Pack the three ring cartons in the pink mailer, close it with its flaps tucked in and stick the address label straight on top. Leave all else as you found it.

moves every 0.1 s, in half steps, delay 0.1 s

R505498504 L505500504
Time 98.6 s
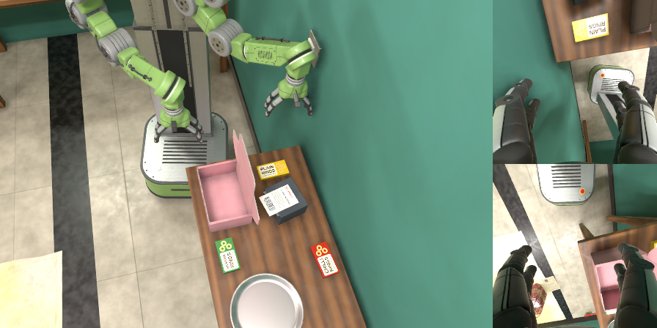C561 R458789433500600500600500503126t518426647i518574647m482574647r482426647e409746489 L550781458500600497400499492126t518574647i518425646m482431648r482574647e496747506

Li500499500 B503496504
Li500501500 B510486514
Li500502501 B519474527
Li500503501 B526464537
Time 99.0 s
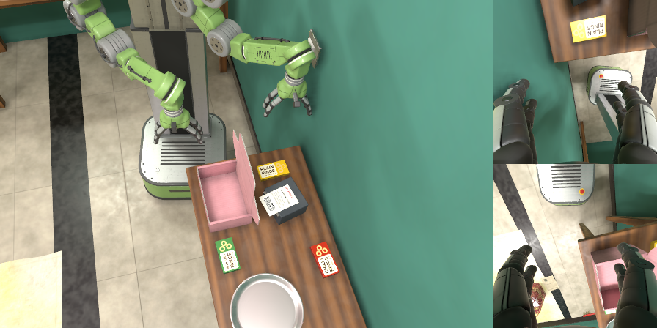C561 R457789431500600500600500505126t518426647i518574647m482574647r482426647e407746486 L549781458499600497401499490126t518574647i518424646m482426648r482574647e494747504

Lm500465474 B531459541
Lm500474479 B531458540
Lm500486487 B527463535
Lm500511508 B521471527
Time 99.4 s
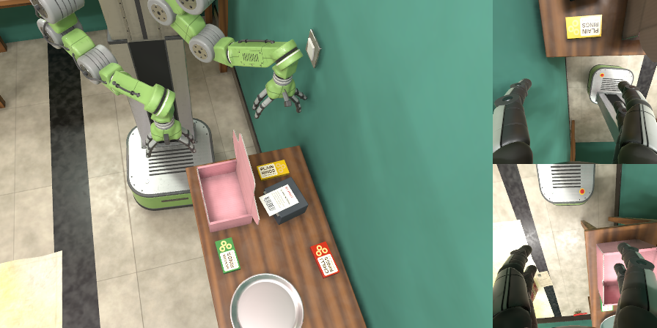C561 R451789419501600500599499517126t518426647i518574647m482574647r482426647e396746469 L539781458500600498402500478126t518574647i518426646m482394626r482574647e480747498

Lm500527519 B512484515
Lm500529519 B504494506
Lm500522512 B500497505
Lm500512506 B501493511
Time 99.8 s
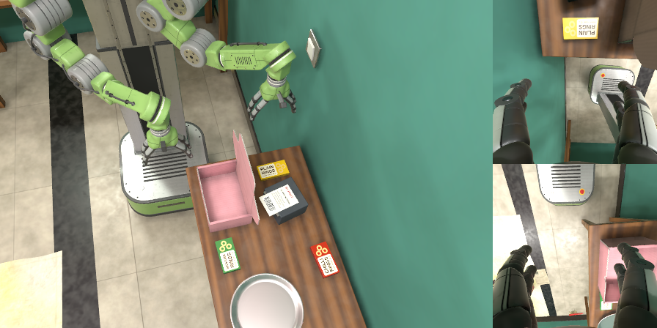C561 R450789415500600501598500521126t518426647i518574647m482574647r482426647e391746461 L536781457501600498403501474126t518574647i518426646m482418643r482574647e474747493

B503488519
B505483525
B506479531
B508475538
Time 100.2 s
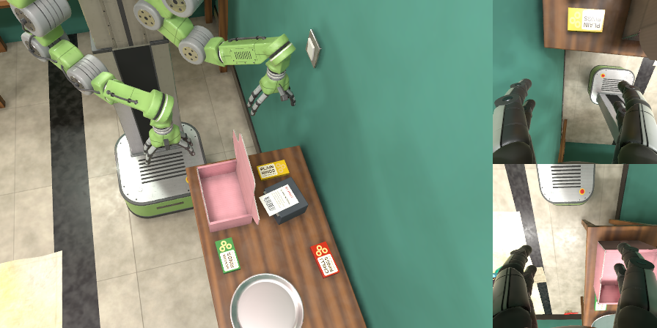C561 R451789415500600500596500527126t518426647i518574647m482574647r482426647e389746457 L535780463501600498406500467126t518574647i518426646m482426646r482574647e470747495

B509472544
B510469549
B511466554
B512462558
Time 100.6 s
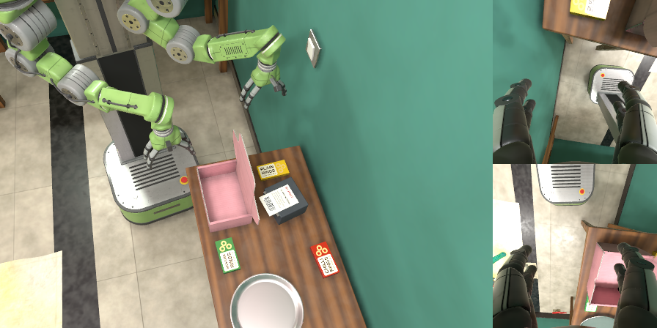C561 R452789414500600500591500541126t518426647i518574647m482574647r482426647e385746448 L528781473501600498411500455126t518574647i518426646m482426647r482574647e460747495

B513459563
B515457567
B516454571
B516452575
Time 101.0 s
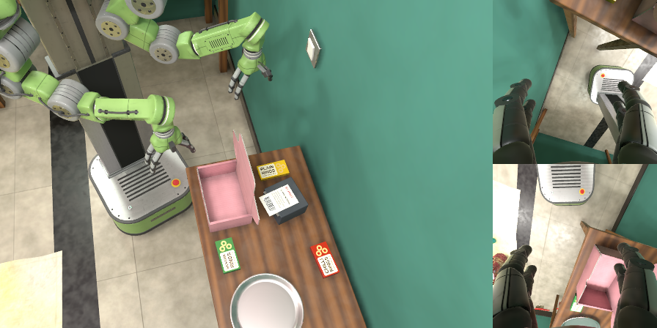C561 R453789412500600500582500558126t518426647i518574647m482574647r482426647e381746433 L516780485502600498422500438126t518574647i518426646m482426647r482574647e446747494

B517451578
B518449580
B518448582
B519447584
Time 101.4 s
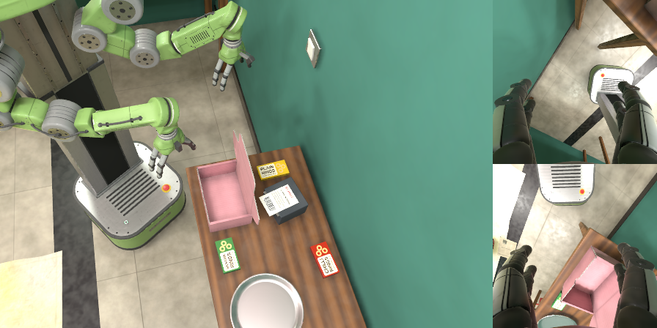C561 R455789411500600500566500575126t518426647i518574647m482574647r482426647e381746414 L499781497502600499438500421126t518574647i518426646m482426647r482574647e429747489

B519446584
B519446584
B519446584
B519446584
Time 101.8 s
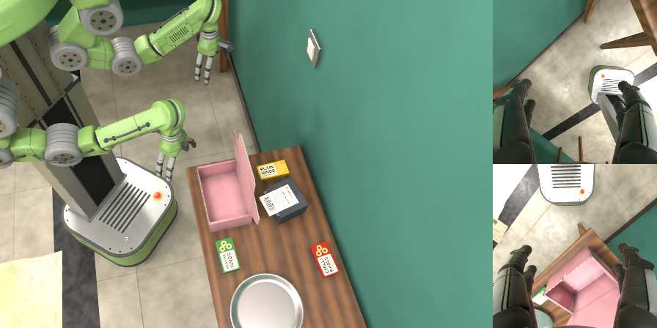C561 R459789410500600500544500590126t518426647i518574647m482574647r482426647e384746394 L480780504503600500461501408126t518574647i518426646m482426647r482574647e413747478

B518447582
B518449580
B518450579
B517451577
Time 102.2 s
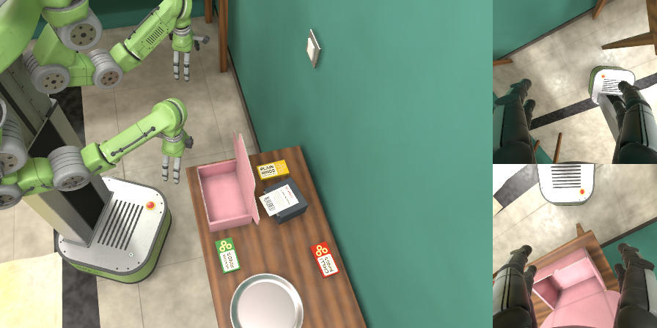C561 R460788409500600500521500598126t518426647i518574647m482574647r482426647e393746376 L457779506503600501484501401126t518574647i518426646m482426647r482574647e400747465

B516453573
B515456569
B514458566
B513461561
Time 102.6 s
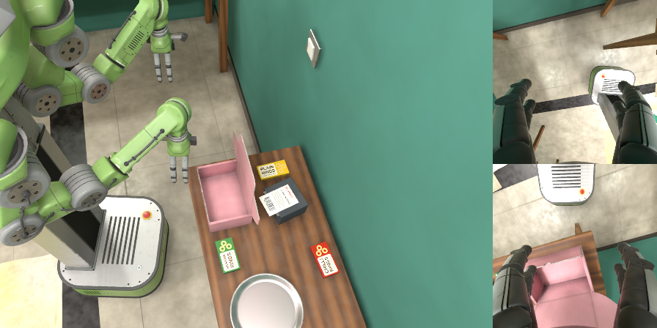C561 R463789409500600500499500600126t518426647i518574647m482574647r482426647e405746362 L439779503503600501506501400126t518574647i518426646m482426647r482574647e391747450

B512464556
B511467551
B509470547
R498500497 B508474540
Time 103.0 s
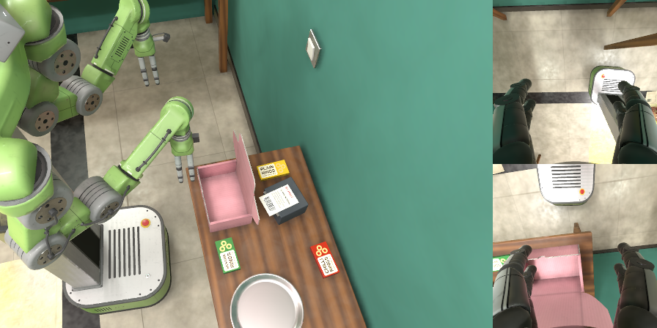C561 R465789410500600500482500598126t518426647i518574647m482574647r482426647e416746353 L426780499503600502523501403126t518574647i518426646m482426647r482574647e387747438

B507478534
B505482528
B503486522
B503489516
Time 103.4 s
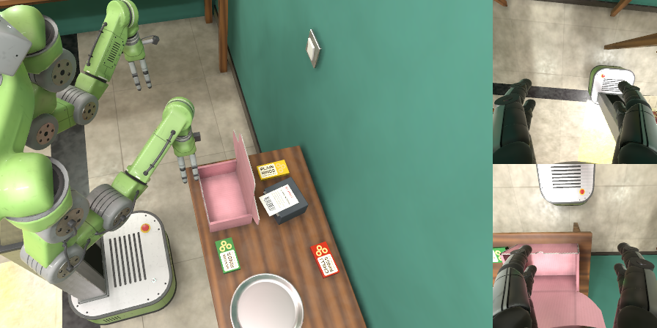C561 R466789410500600500472499596126t518426647i518574647m482574647r482426647e423746349 L418780494502600502532501405126t518574647i518426646m482426647r482574647e386747430

B502494510
hold
hold
hold
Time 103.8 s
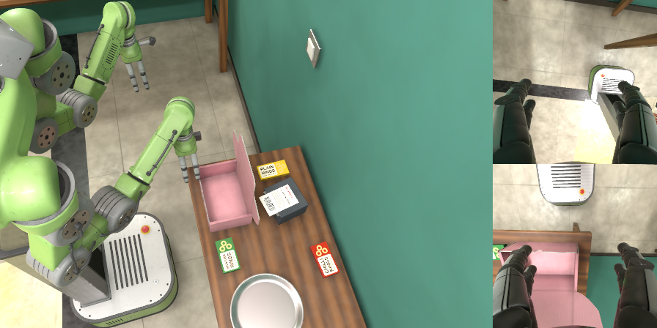C561 R466789410500600500470500595126t518426647i518574647m482574647r482426647e426746348 L416780493502600501535501406126t518574647i518426646m482426647r482574647e385747427

hold
hold
L499500498500500500500
B495497496
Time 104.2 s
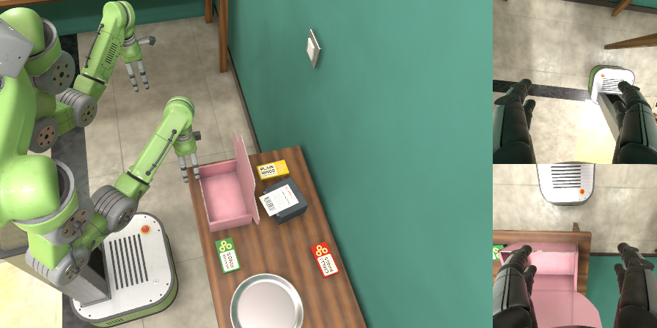C561 R466789411500600500470500595126t518426647i518574647m482574647r482426647e426746348 L416780493502600501535501406126t518574647i518426646m482426647r482574647e385747427

B485492489
B477488484
L489494491 B478489485
B488494491
